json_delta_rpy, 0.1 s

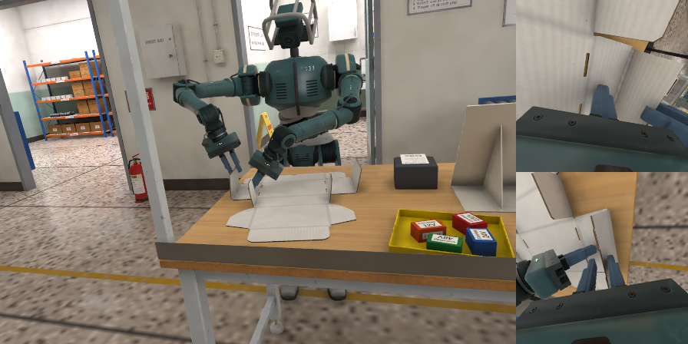R 523 -218 80, 0 32 -95, 1 -95 -32, 21. L 525 -166 16, 0 -60 -80, -1 -80 60, 0. Base. Camera 1680 50 414, -95 -15 -28, -13 99 -11

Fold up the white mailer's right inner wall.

{"right": {"position": {"x": -0.6, "y": 11.7, "z": -6.8}, "rotation": {"roll": -0.9, "pitch": -0.1, "yaw": 0.0}, "grip": 0.16}, "left": {"position": {"x": 0.0, "y": 1.6, "z": 0.8}}}
